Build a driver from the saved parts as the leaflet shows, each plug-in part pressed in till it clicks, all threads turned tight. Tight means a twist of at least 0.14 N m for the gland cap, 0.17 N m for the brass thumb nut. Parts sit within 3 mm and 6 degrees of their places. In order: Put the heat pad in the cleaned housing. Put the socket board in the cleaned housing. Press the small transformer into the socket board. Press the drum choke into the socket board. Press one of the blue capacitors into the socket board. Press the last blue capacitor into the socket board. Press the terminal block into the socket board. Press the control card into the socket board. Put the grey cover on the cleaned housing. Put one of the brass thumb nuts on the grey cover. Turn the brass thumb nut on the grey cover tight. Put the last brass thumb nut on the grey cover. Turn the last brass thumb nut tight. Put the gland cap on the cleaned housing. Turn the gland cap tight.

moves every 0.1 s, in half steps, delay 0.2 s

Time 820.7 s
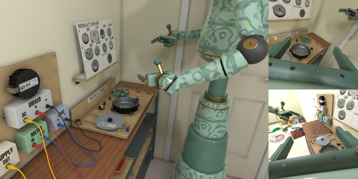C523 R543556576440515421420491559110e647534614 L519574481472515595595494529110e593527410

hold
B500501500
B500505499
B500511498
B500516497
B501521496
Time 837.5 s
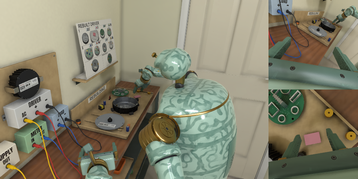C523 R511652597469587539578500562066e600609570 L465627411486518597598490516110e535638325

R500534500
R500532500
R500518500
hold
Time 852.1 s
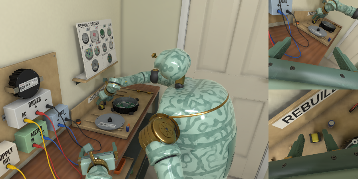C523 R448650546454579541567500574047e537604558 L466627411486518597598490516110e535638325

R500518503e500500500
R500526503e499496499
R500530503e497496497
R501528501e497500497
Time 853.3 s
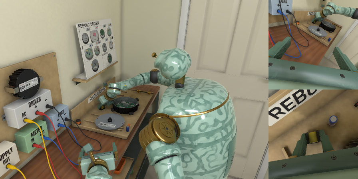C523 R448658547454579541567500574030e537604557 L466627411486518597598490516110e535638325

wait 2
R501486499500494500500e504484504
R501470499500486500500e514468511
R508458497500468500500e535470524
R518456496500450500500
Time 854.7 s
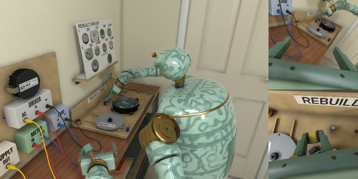C523 R459643545439579496493500600030e561598569 L466627411486518597598490516110e535638325

R542494494499438499500
R545500494499438499500
R547506493499438499500
R547512490500438500500
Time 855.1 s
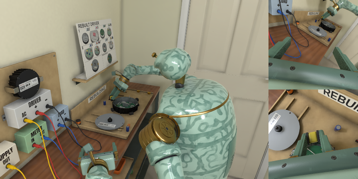C523 R467640544447579469449500586030e568599571 L466627411486518597598490516110e535638325

R547518487500440500500
R544522484500444497500
R535522487500456497500
R524518490501468499500
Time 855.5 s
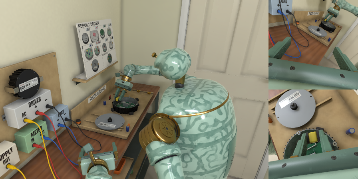C523 R477643542466578448416500555030e568600571 L466627411486518597598490516110e535638325

R514508494500484500500
hold
R501500499
hold
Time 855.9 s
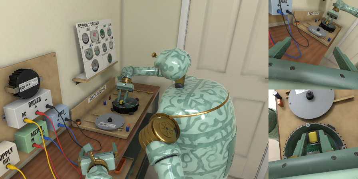C523 R483646540480579442406500533030e566601571 L466627411486518597598490516110e535638325

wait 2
R500514500500498500500
R499530501
R499534501
R500528500
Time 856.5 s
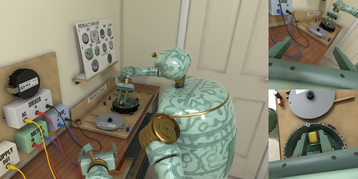C523 R483648540480579441405500532030e566601571 L466627411486518597598490516110e535638325

R501526499
R500524500
R501526501
R501536501
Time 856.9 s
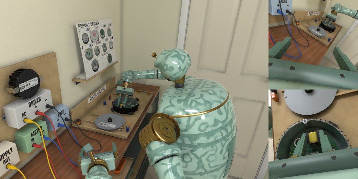C523 R483654540480578441405500532030e565604570 L466627411486518597598490516110e535638325

R500538500
R500534500
R500524500
R500512500
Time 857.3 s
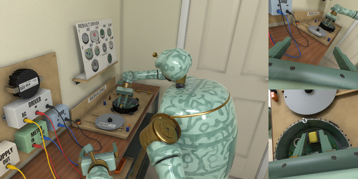C523 R483655540480578440405500532030e565605570 L466627410486518597598490516110e535638325

R501500499
R501488499
R501486499
hold
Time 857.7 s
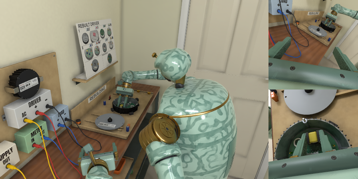C523 R483655540480578441405500532030e565605570 L466627410486518597598490516110e535638325

hold
hold
R500506500
R500512500500500500510
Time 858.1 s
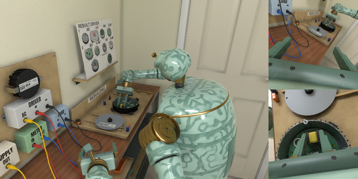C523 R483653540480579441405501532030e566604571 L466627411486518597598490516110e535638325

R500508500500500500507
hold
R503500500
hold
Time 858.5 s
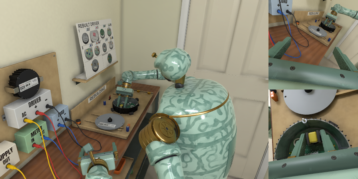C523 R482655540480578441405500532037e565605570 L466627411486518597598490516110e535638325

hold
R500500500
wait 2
R501484499
R500464497500502500500
R496442490500514500500
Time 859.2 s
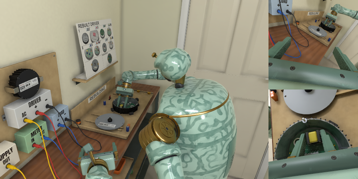C523 R483655540480579441405500532037e565605570 L466627411486518597598490516110e535638325

R486432477501528501500
R469450455503540500500
R449476432500548500507
R438502424500554500500e472496494
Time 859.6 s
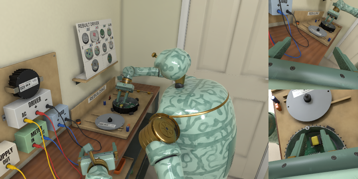C523 R481644538474579444409500542037e568601571 L466627411486518597598490516110e535638325

R435518426500558500500
R435526429500560500500
R432530432499560501500
R428530436500560503500
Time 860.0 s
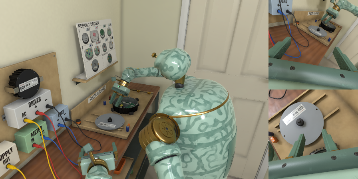C523 R469643523456580459432500574044e561600570 L466627411486518597598490516110e535638325

R426530441500558503500
R421526446500558503500
R417524453500558503500
R412516460501554501500
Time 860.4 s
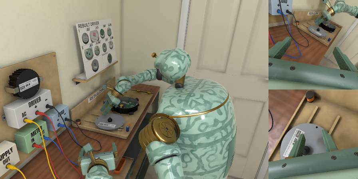C523 R454650508442580482470500595044e544601562 L466627411486518597598490516110e535638325

R409508469501552501500
R412496483501546501500
R419484496501540501500
R441480506501530501500
